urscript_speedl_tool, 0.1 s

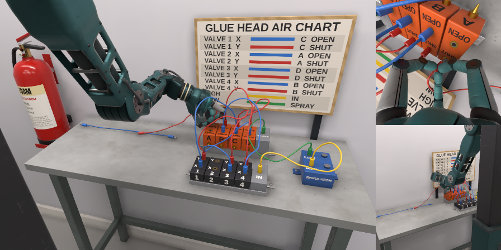R 76 435 821, 52 79 33, -79 29 54, 8, tips 0 -13 137, 8 5 133, -13 8 136. Base. Camera 534, -3 48 87, 100 5 0

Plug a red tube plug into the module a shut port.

speedl(in_tool([0.011, 0.001, -0.012, 0.00, 0.00, 0.00]), a=5)
rq_move(255)
set_thumb([0.000, 0.000, 0.000])
set_index([0.000, 0.000, 0.000])
set_middle([0.000, 0.000, 0.000])
set_base([0.000, 0.000, 0.00])
